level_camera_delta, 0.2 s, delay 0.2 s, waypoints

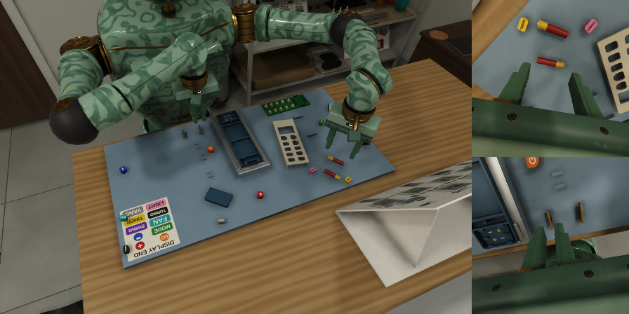R -101 599 628, 0 100 0, -93 0 -36, 13. L 275 600 514, 0 100 0, -85 0 53, 54. Base. Camera 1468, 0 78 63, 100 0 0

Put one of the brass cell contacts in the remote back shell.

R501508500501499500500 L500500500500499500500 B500500500
